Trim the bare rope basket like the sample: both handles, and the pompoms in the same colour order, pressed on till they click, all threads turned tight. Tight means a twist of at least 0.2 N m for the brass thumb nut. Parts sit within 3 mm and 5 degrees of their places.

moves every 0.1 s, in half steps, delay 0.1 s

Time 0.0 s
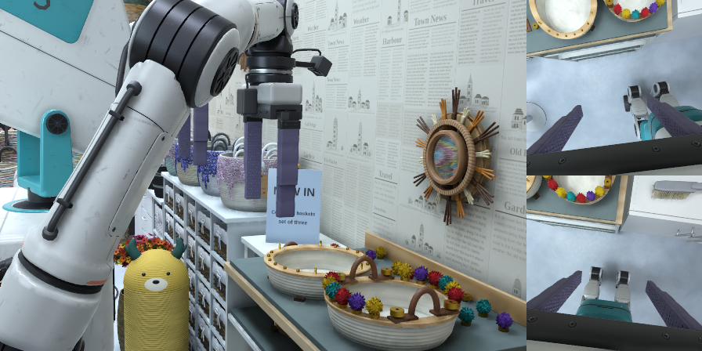C508 R501541454500600500533500405128e480491384 L465533522500600500533500406128e397496530

hold
B500500503
B500500509
B500500518
B500500528
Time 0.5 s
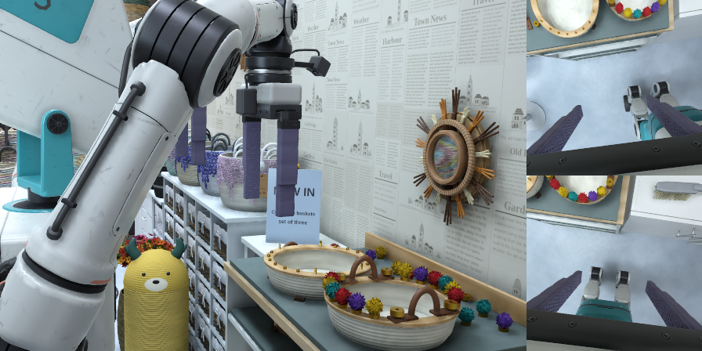C508 R500542456500600500535500406128e481491386 L462533523500600500536500407128e394496530

R499500502 B500500536
L497500501 B500500544
B500500552
B500500559
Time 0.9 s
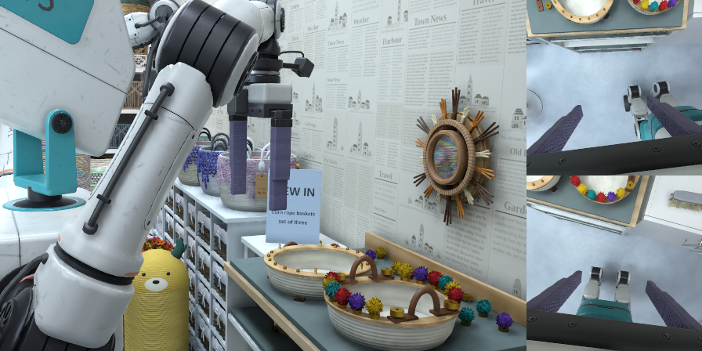C508 R495542468500600500548500412128e485491396 L449533529500600500548500412128e380496526

B500500564
B500500569
R499500502 B500500573
B500500576
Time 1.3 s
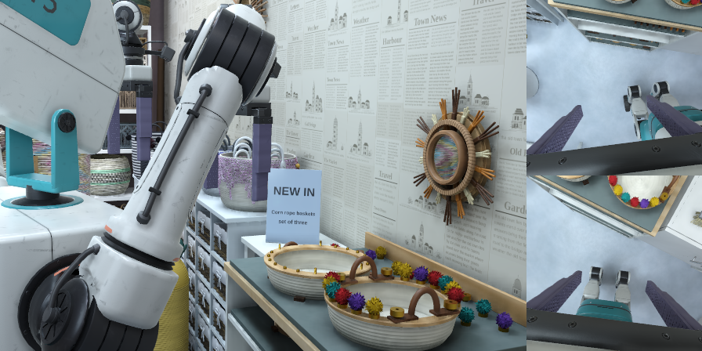C508 R484541485500600500565500424128e490491412 L426533534500600500565500424128e359496517

B500500578
B500500580
B500500580
B500500578
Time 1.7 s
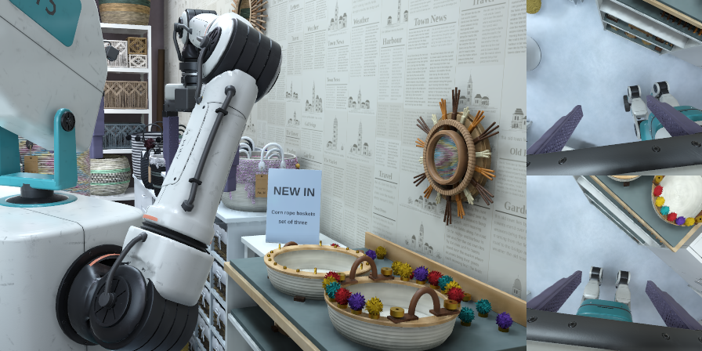C508 R467542501500600500582500442128e491491432 L398533534500600500582500443128e338496501

B500500575
B500500572
B500500568
B500500563
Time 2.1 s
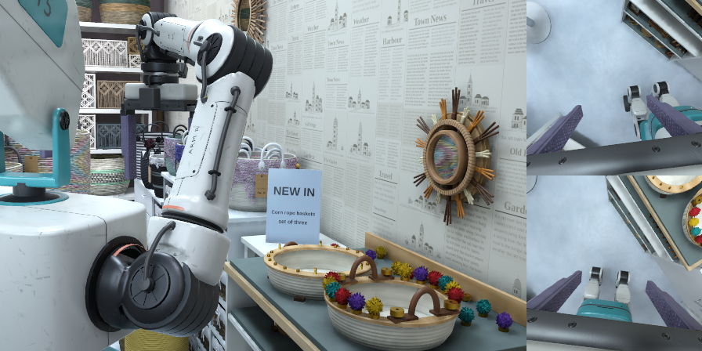C508 R448542511500600500593500462128e487491449 L374533528500600500593500462128e323496482

B500500556
B500500549
B500500542
R503500499 B500500534
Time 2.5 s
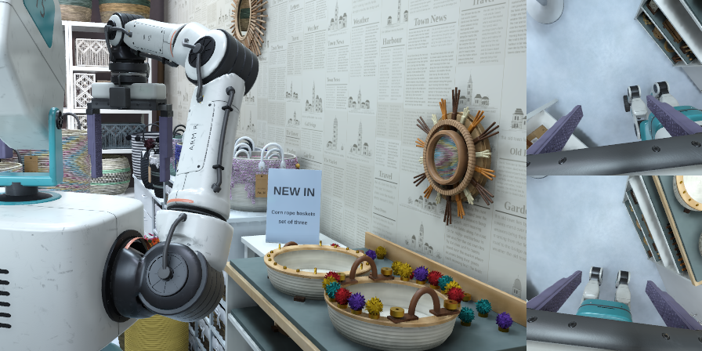C508 R435542515500600500597500477128e482491460 L358533521500600500597500478128e315496468

B500500525
L502500501 B500500516
B500500507
L502500501 B503500502
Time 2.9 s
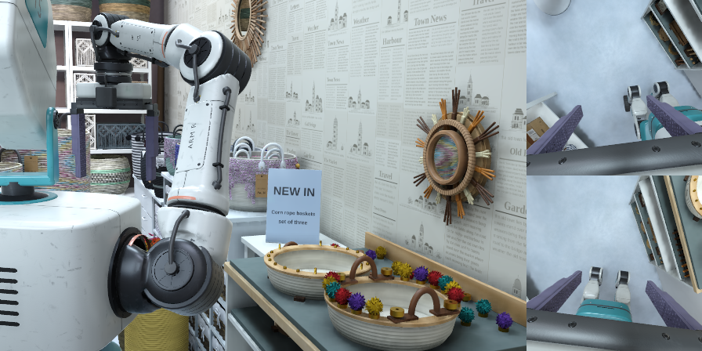C508 R430542516500600500598500483128e481491464 L353533518500600500599500483128e313496462

B510500500
B519500500
B528500500
B535500500
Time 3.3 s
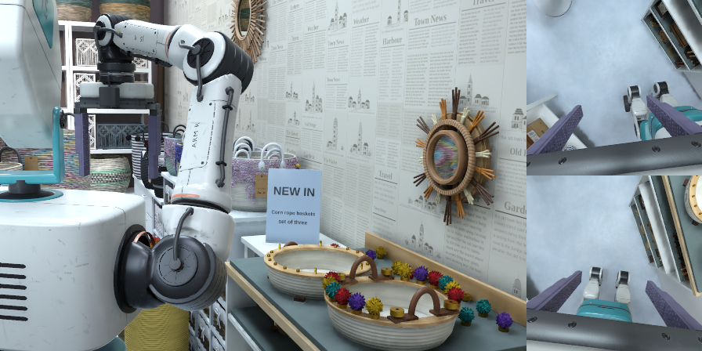C508 R431541524500600500598500483128e482491472 L355533525500600500599500483128e314496470

B542500500
B549500500
B554500500
B559500500
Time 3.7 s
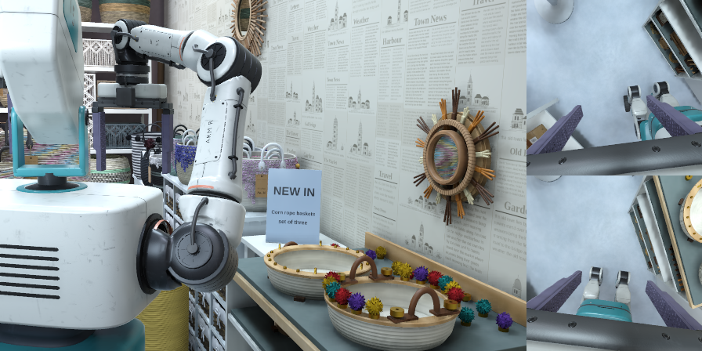C508 R435541545500600500598500483128e486491492 L359533546500600500599500483128e318496491

B563500500
B565500500
B567500500
B568500500
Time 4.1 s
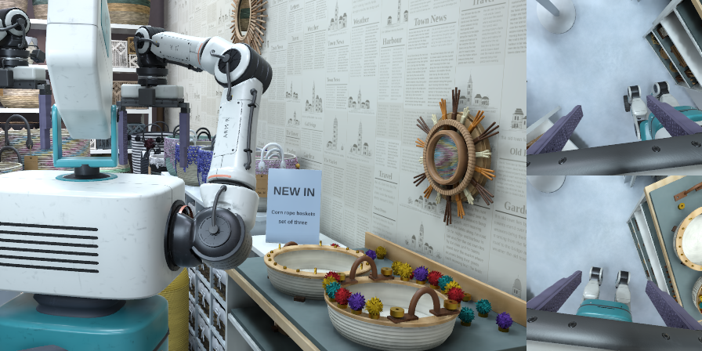C508 R440541573500600500598500483128e491491521 L364533575500600500599500483128e323496519

B568500500
B566500500
B564500500
B561500500
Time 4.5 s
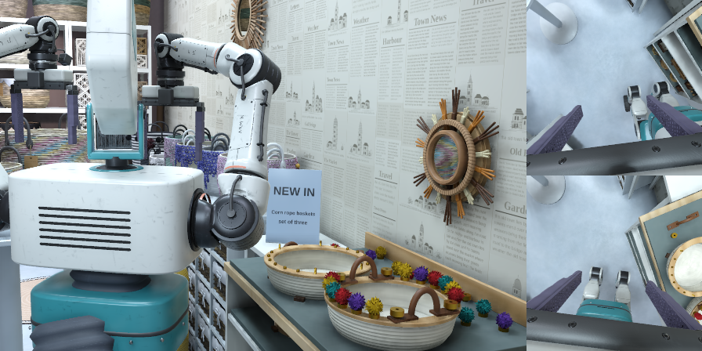C508 R445542603500600500598500483128e496491551 L369533605500600500599500483128e328496549

B557500501
B551500501
B545500500
B538500500
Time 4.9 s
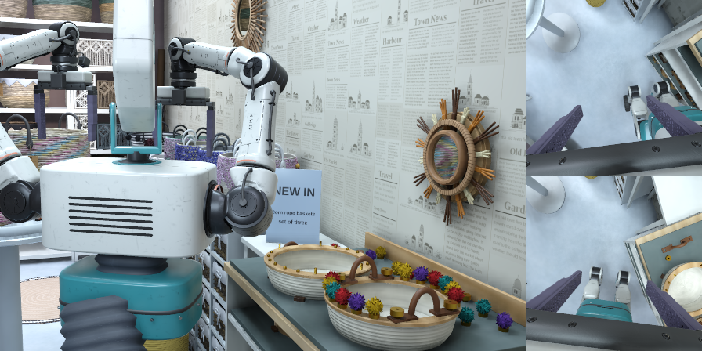C508 R449542626500600500599500483128e500491574 L373533628500600500599500483128e332496572

B531500500
B523500500
B515500500
hold
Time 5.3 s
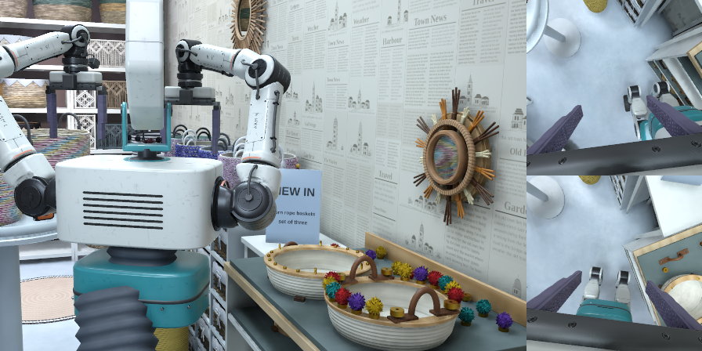C508 R451542637500600500599500483128e502491585 L375533639500600500599500483128e334496583

B501500495
B500500484
B500500470
R504500502 L503500504 B500500458
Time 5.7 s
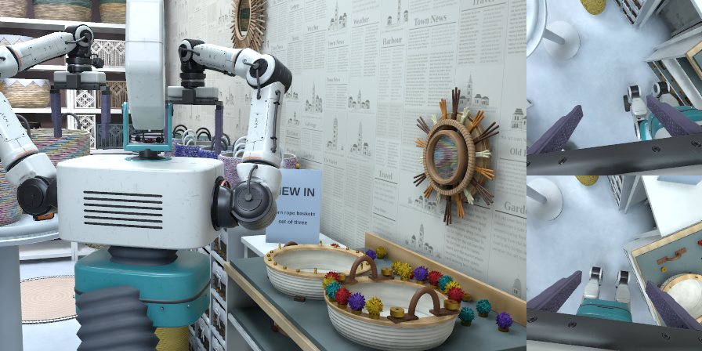C508 R455542636500600500598500478128e504491581 L379533641500600500598500478128e336496587

B500500448
R503500499 B500500440
B500500433
B501500428
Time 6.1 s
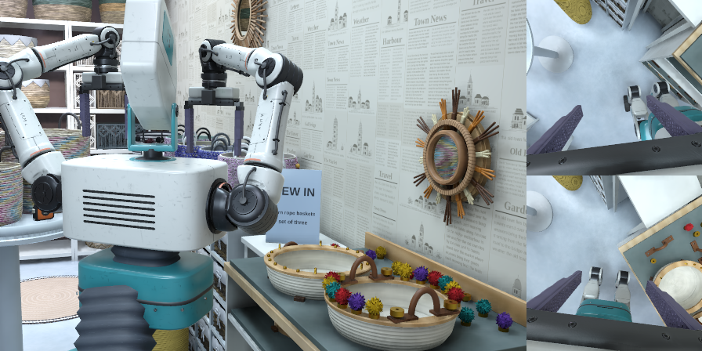C508 R472542630500600500592500461128e509491568 L397533650500600500592500461128e345495605

L502500501 B501500426
B500500427
B499500431
L499500497 B500500436
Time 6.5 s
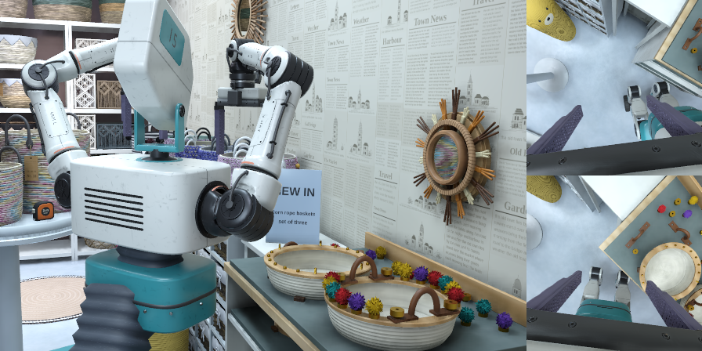C508 R490542620500600500581500441128e512491550 L422533655500600500581500441128e361495623

B500500444
B500500453
L497500501 B500500464
B500500476
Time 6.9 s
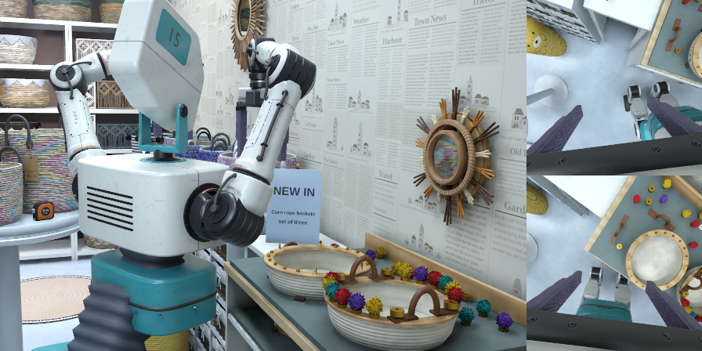C508 R500541610500600500571500430128e512491538 L439533655500600500571500430128e373495633

R497500501 B500500490
R497500501 L497500501
hold
hold
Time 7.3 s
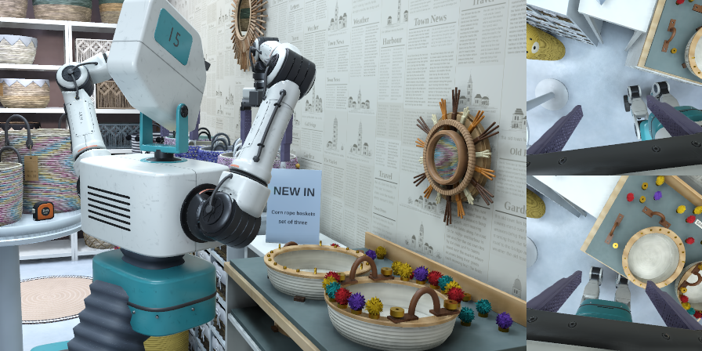C508 R501541609500600500570500428128e512491537 L440533656500600500570500429128e375496634

hold
R528516502500502500460
R557534506500506500460
R581556508500512500460
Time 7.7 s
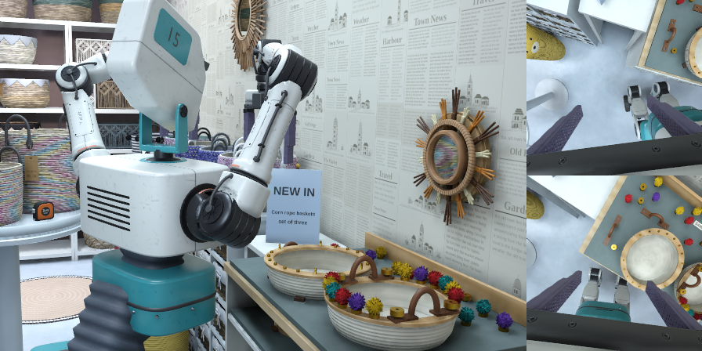C508 R507545610500600500568500427128e516493537 L440533655500600500570500429128e375496634

R591574509500516500500e546522498
R596582509500518500461e545526500
R594584508500520500500
R593586510501520498500e557546506
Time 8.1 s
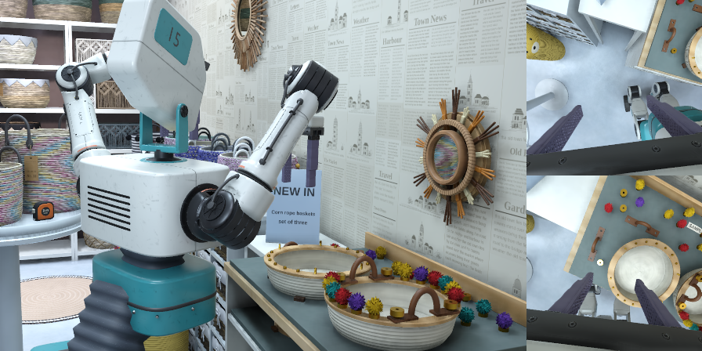C508 R528563612499600499558500418083e526499537 L440533655500600500570500429128e375496634

R593586510501520498500e565556508
R591586509501520498500e560558509
R591586509501520498500e548556512
R591588509501518498500e547564514
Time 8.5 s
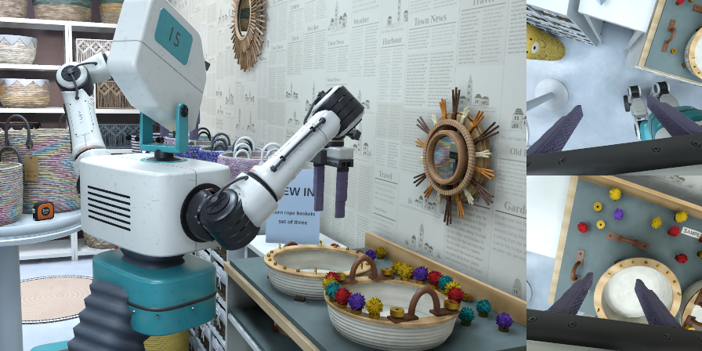C508 R548582614500600500544500410083e539512540 L440533655500600500570500429128e375496634

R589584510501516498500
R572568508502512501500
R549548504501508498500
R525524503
